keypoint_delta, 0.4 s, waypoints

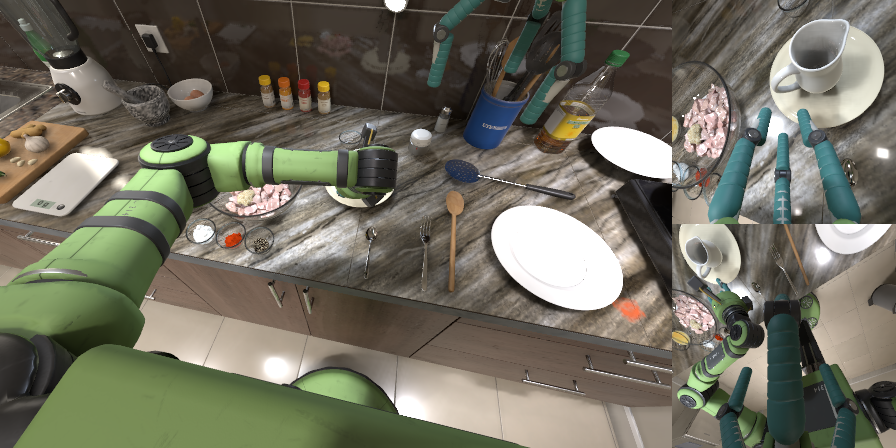R 163 150 282, 0 100 0, 98 0 -20, 102. L 17 453 445, -18 75 64, 97 2 26, 36. Camera 1429, 0 81 58, 100 0 0

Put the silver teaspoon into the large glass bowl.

R500500500495500502504500500 L518493457533552406530548435
